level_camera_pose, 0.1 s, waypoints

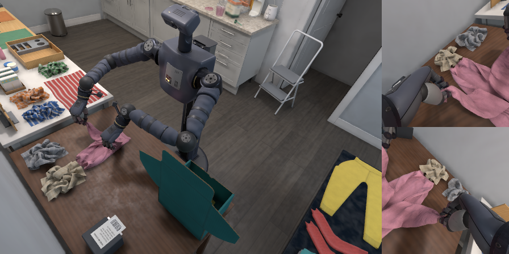R -501 956 917, 6 100 -3, -45 0 -89, 0, tips 16 39 124, 21 54 126, 2 50 124, -12 47 122, -28 49 110. L -312 929 754, -4 100 5, 76 0 65, 0, tips 15 -38 124, 21 -51 126, 5 -49 124, -13 -47 122, -27 -49 110. Base. Camera 1057, 8 71 70, 99 -11 0
R375739479506600497455500411000t500500500i500500500m500500500r500500500l500500500 L422732438496600505576500565000t500500500i500500500m500500500r500500500l500500500 B500500500

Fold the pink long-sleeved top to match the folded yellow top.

R375738478506600497454500411000t505541476i498474486m502490494 L419733438496600506581500559000t507458475i497526486m500510494
